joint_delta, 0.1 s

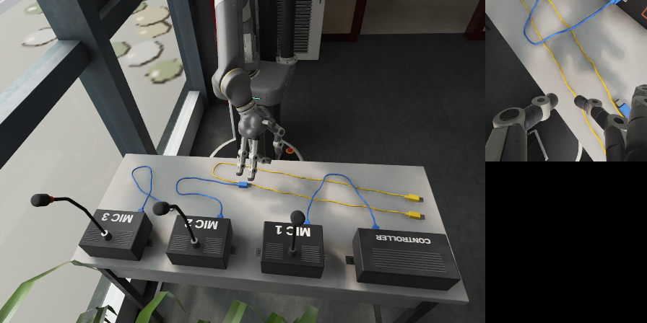R joints -18 7 -2 141 46 34 -8, 399 216 80, 10 44 -89, 85 -50 -16, 27, tips 0 -26 176, 30 117 164, 0 24 178, -30 122 159. Torso joints 655. Base. Camera 1075 400 831, -61 -27 -74, -32 95 -8

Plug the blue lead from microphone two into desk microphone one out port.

R520548520502594483357500t500500500i500504496m500500500r500504497 B500500500
